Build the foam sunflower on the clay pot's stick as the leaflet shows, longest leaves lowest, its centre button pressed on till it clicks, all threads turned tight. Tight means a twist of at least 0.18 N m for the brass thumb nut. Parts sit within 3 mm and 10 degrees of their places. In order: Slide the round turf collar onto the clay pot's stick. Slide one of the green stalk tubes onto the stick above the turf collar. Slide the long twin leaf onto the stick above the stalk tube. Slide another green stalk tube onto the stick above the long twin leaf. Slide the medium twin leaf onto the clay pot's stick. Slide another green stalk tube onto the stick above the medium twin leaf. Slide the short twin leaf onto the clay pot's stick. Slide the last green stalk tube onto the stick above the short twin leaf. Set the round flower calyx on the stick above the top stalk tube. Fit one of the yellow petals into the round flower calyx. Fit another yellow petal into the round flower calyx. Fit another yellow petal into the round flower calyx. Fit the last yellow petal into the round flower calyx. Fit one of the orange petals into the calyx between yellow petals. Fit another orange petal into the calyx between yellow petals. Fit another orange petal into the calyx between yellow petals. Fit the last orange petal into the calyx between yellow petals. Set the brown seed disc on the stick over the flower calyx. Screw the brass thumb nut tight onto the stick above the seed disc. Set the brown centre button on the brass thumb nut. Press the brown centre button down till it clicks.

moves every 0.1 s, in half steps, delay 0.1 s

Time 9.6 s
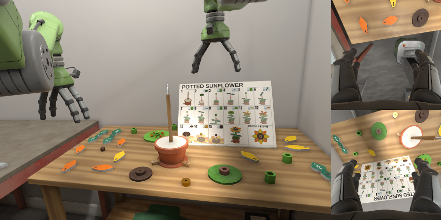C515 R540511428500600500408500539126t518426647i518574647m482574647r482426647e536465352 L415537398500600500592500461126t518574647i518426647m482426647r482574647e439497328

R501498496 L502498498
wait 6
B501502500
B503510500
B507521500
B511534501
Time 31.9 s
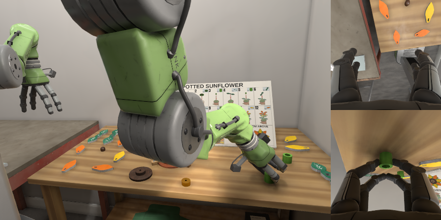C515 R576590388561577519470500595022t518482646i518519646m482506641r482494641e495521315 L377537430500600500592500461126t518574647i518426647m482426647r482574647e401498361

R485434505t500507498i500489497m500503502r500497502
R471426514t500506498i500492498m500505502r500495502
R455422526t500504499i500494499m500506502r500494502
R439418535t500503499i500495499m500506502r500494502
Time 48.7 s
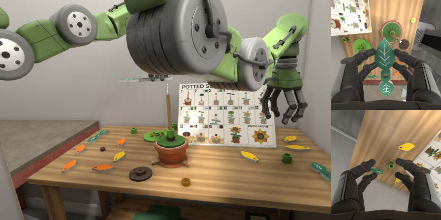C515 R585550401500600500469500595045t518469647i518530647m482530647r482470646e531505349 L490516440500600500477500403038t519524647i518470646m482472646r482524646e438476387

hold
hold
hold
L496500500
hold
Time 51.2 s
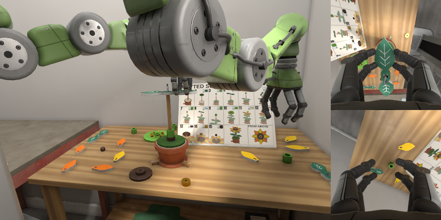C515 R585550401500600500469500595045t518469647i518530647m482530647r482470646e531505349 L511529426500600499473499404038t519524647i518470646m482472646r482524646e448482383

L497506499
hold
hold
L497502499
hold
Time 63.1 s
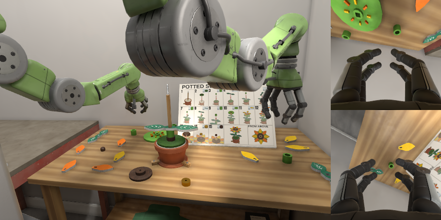C515 R585550401500600500469500595045t518469647i518530647m482530647r482470646e531505349 L459558493498576565400500497021t519518646i518482646m482482646r482518647e422519385

L547420422
L550422419
L551424416
L555424414
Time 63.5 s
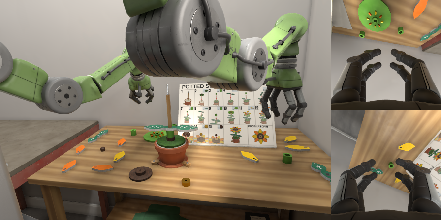C515 R585550401500600500469500595045t518469647i518530647m482530647r482470646e531505349 L468542477498576565400500497021t519518646i518482646m482482646r482518647e424518379

L556426412
L557430409
L557434409
L557436406
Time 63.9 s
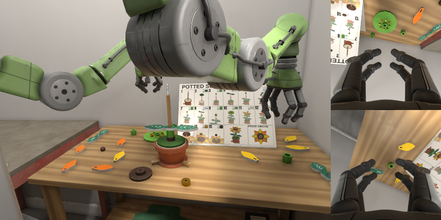C515 R585550401500600500469500595045t518469647i518530647m482530647r482470646e531505349 L480527459498576565400500497021t519518646i518482646m482482646r482518647e429514374

L557438406
L556440412
L549448421
L534474442
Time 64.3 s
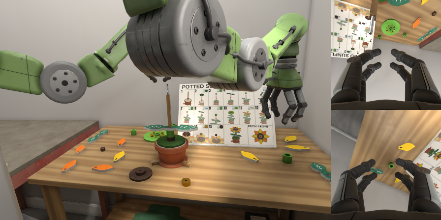C515 R585550401500600500469500595045t518469647i518530647m482530647r482470646e531505349 L492514441498576565400500497021t519518646i518482646m482482646r482518647e436508369

L520500464
L508510483
hold
L497500499
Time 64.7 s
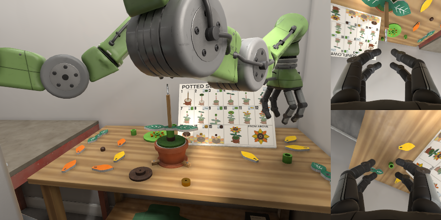C515 R585550401500600500469500595045t518469647i518530647m482530647r482470646e531505349 L497512432497576564400499497021t519518646i518482646m482482646r482518647e439505367

hold
hold
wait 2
L496498500
hold
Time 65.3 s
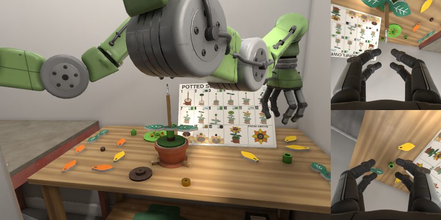C515 R585550401500600500469500595045t518469647i518530647m482530647r482470646e531505349 L497512432497577564400499497021t519518646i518482646m482482646r482518647e439505367

hold
hold
L498508519503508501500t500506500i500494500m500494500r500506500
L497518541504516500500t500510500i500490500m500490500r500510500
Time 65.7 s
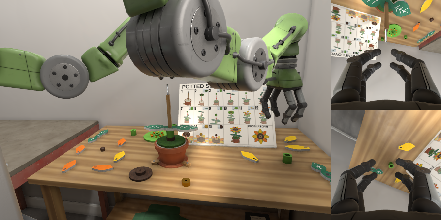C515 R585550401500600500469500595045t518469647i518530647m482530647r482470646e531505349 L497512433498577564400499497021t519519646i518481646m482482646r482518647e438505367

L495528564504524500500
L496532580506530499500i500495500
L497536588508534498500
L496536590507534497500
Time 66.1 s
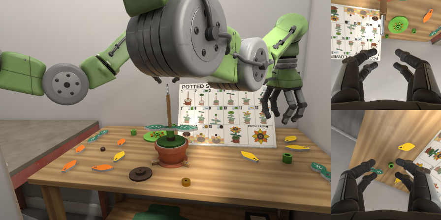C515 R585550401500600500469500595045t518469647i518530647m482530647r482470646e531505349 L497518447509574566401499515040t519528646i518472646m482472646r482528647e435510370

L495538593507530497500
L497540597509528496500
L500542602509526496500
L499542605509524496500
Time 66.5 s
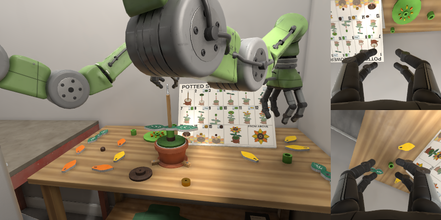C515 R585550401500600500469500595045t518469647i518530647m482530647r482470646e531505349 L498526466524571566406499535040t519528646i518472646m482472646r482528647e431514376

L498542603509518496500
L497540597508514494500
L497538592508508494500
L498536589508504494500
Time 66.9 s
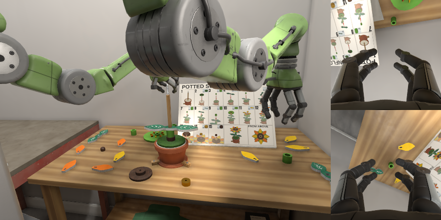C515 R585550401500600500469500595045t518469647i518530647m482530647r482470646e531505349 L499535488533567566411499546040t519528646i518472646m482472646r482528647e431514386

L498536589509502496500
L499536587507502497500
L498530572507502497500
L498520552505500496500
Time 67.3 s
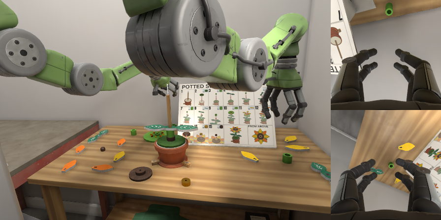C515 R585550401500600500469500595045t518469647i518530647m482530647r482470646e531505348 L499543506536563568412499547040t519528646i518472646m482472646r482528647e434510397

L497510526
hold
hold
hold
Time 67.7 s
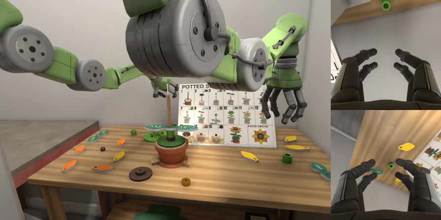C515 R585550401500600500469500595045t518469647i518530647m482530647r482470646e531505348 L499545511537562569412500547040t519528646i518472646m482472646r482528647e435508402

hold
R497506499e504506503 L498506501e502508504
R497518499e504518503 L498518501e502520504
R497534499e504534503 L497534499e502534504
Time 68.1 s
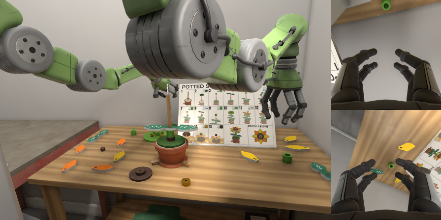C515 R585551401500600500469500595045t518469647i518530647m482530647r482470646e531505348 L499546511537562570412500547040t519528646i518472646m482472646r482528647e435508402

R497544499e504544503 L497544499e501542502
R497554499e502552504 L496556497e501548502
R497558499e501556502 L498560496e501550502
R499552498e504552503 L498554496e501548502
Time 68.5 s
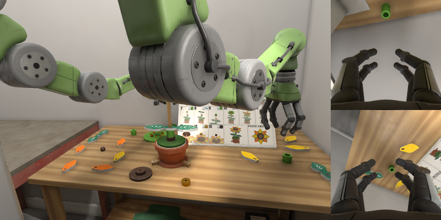C515 R585561401500600500470500595045t518469647i518530647m482530647r482470646e531514348 L499556511537562569412500547040t519528646i518472646m482472646r482528647e435517402

R499546498500500500500e504548503 L499546498e502546504
R499546498e504546503 L497544499e502546504
R496546497e501546502 L497546499e502546504
R496544497e501546502 L497544499e502544504
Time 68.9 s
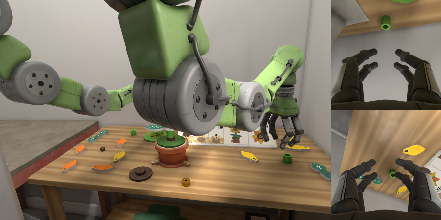C515 R585572401500600500470500595045t518469647i518530647m482530647r482470646e531524349 L499567511537562569412500547040t519528646i518472646m482472646r482528647e435527402

R497544499e501546502 L497544499e502544504
R497542499e502546504 L497542499e501544502
R497538499e502544504 L497540499e501544502
R497530499e504538503 L497530499e501542502
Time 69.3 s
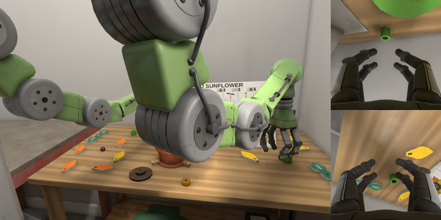C515 R585581401500600500470500595045t518469647i518530647m482530647r482470646e531534348 L499576511537562570412500547040t519528646i518472646m482472646r482528647e435537402

R497516499e504522503 L499516498
hold
R499498498
L496500497
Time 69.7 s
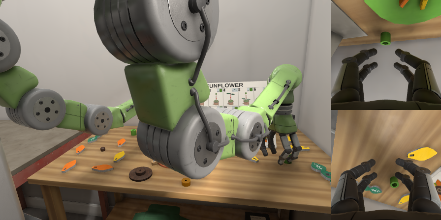C515 R585584401500600500470500595045t518469647i518530647m482530647r482470646e531539349 L499579511537562570412500547040t519528646i518472646m482472646r482528647e435543402

hold
hold
L503512507
L508528516
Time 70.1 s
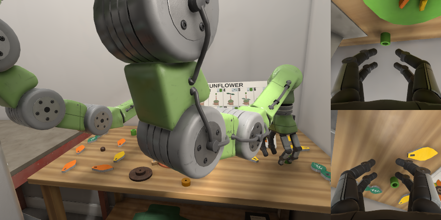C515 R585585401500600500470500595045t518469647i518530647m482530647r482470646e531539349 L499580511537562570412500547040t519528646i518472646m482472646r482528647e435543402

L513538523
L513540523
L512536521
L508532516
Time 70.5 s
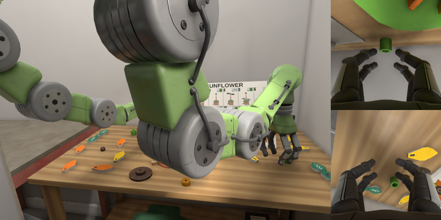C515 R585585401500600500470500595045t518469647i518530647m482530647r482470646e531539349 L502588516537562569412500547040t519528646i518472646m482472646r482528647e438539407

L504518509
hold
hold
hold
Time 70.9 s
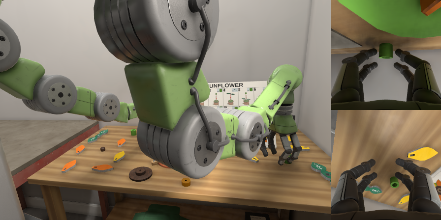C515 R585585401500600500470500595045t518469647i518530647m482530647r482470646e531539349 L503591518537562570412500547040t519528646i518472646m482472646r482528647e440535410

hold
Lt500498500i500502500m500502500r500497500
Lt500492500i500505500m500508500r500495500
Lt500495500m500509500r500495500
Lt500495500i500504500m500504500r500495500
Lt500496500i500504500m500504500r500495500
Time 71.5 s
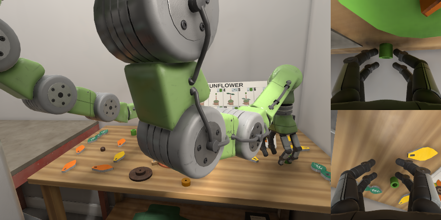C515 R585585401500600500470500595045t518469647i518530647m482530647r482470646e531539349 L503591518537562569412500547031t519523646i518476646m482478646r482524647e440535410

Li500504500r500495500
Lt500498499i500504499m500504499r500496499
Lt500492497i500511496m500512496r500488496
Lt500499500i500501500m500501500r500498500
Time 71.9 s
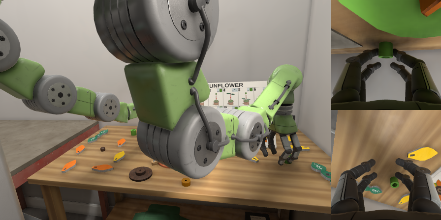C515 R585585401500600500470500595045t518469647i518530647m482530647r482470646e531539349 L503591518537562569412500547023t519519646i518480646m482481646r482519646e440535410

Lt500496499i500506498m500506498r500493498
L496496497t500492498i500511497m500510497r500489496
L494482492t500503502i500497502m500495502r500505502
L490466485t500506502
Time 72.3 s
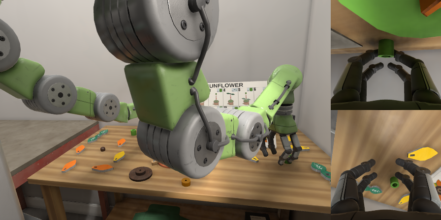C515 R585585401500600500470500595045t518469647i518530647m482530647r482470646e531539349 L503591518537562569412500547008t519513644i518488644m482490644r482510644e440535410

L485454474
L479446466
L474434464
L471422467500496500500
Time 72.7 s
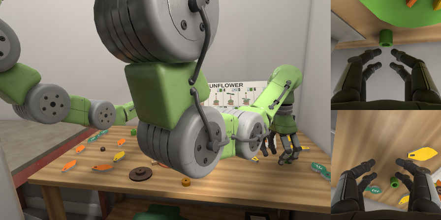C515 R585585401500600500470500595045t518469647i518530647m482530647r482470646e531539349 L501583513537562569412500547020t519518646i518482647m482482647r482518647e436541404

L468406469500494500500
L466394470500492500500
L464390471500492500500
L467394467500492500500
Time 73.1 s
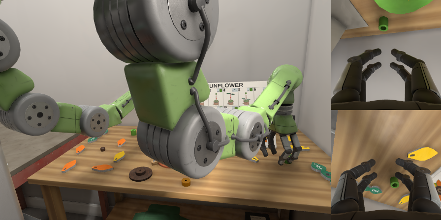C515 R585585401500600500470500595045t518469647i518530647m482530647r482470646e531539349 L495565507535561571410500544021t519519646i518482647m482482647r482518647e433543398

L470398461500492500500
L477404451500490500500
L483406437498486501500
L490412423498484501500
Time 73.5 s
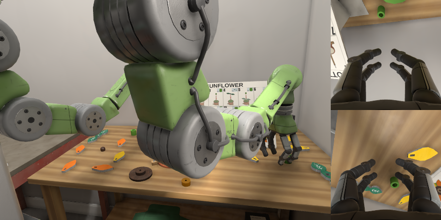C515 R585585401500600500470500595045t518469647i518530647m482530647r482470646e531539349 L489544499531561573408500539021t519519646i518482647m482482647r482518647e432540395

L499422410500482500500
L506434400500480500500
L513444392498480501500
L518450389498478501500
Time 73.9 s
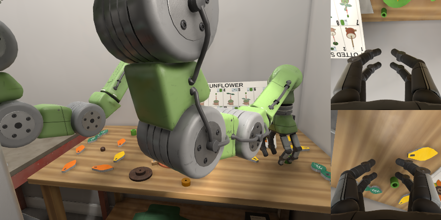C515 R585585401500600500470500595045t518469647i518530647m482530647r482470646e531539349 L488528481522561576404500527021t519519646i518482647m482482647r482518647e435538388

L522456388498478501500
L522458388498478501500
L521458386498478501500
L521458386498478501500
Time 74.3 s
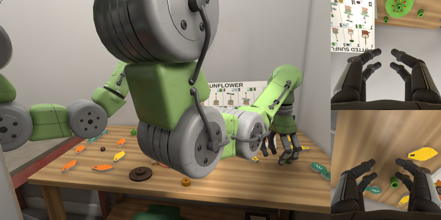C515 R585585401500600500470500595045t518469647i518530647m482530647r482470646e531539349 L492519458510561578401500513021t519519646i518482647m482481647r482518647e440534378

L520460393500480500500
L519466405500482500500
L512488432498486501500
L506508462498492501500
